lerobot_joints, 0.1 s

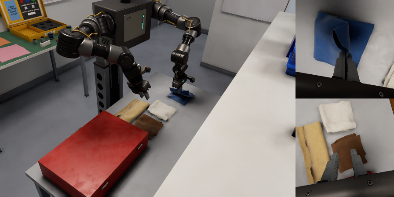R joints 113 62 -125 122 -47 7 55, 460 -305 211, 15 41 -90, 99 2 17, 27. L joints 90 -7 -122 82 -73 4 -3, 489 63 67, 0 26 -97, -3 -97 -26, 3. Torso joints 792. Base. Camera 1027 -1113 941, -45 66 -60, 80 60 7
{"right_j1.pos": 112.6, "right_j2.pos": 62.3, "right_j3.pos": -124.5, "right_j4.pos": 121.8, "right_j5.pos": -47.3, "right_j6.pos": 7.2, "right_j7.pos": 55.5, "right_grip.pos": 24, "left_j1.pos": 90.2, "left_j2.pos": -7.0, "left_j3.pos": -122.1, "left_j4.pos": 82.0, "left_j5.pos": -72.9, "left_j6.pos": 4.1, "left_j7.pos": -2.9, "left_grip.pos": 2, "t1.pos": 792.3, "forward.pos": 0.0, "left.pos": 0.0, "turn_left.pos": 0.0}

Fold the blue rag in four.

{"right_j1.pos": 112.6, "right_j2.pos": 62.3, "right_j3.pos": -124.5, "right_j4.pos": 121.8, "right_j5.pos": -47.3, "right_j6.pos": 7.2, "right_j7.pos": 55.5, "right_grip.pos": 24, "left_j1.pos": 88.7, "left_j2.pos": -9.9, "left_j3.pos": -123.4, "left_j4.pos": 78.1, "left_j5.pos": -73.5, "left_j6.pos": 4.4, "left_j7.pos": -3.3, "left_grip.pos": 1, "t1.pos": 792.3, "forward.pos": 0.1, "left.pos": 0.0, "turn_left.pos": 0.0}
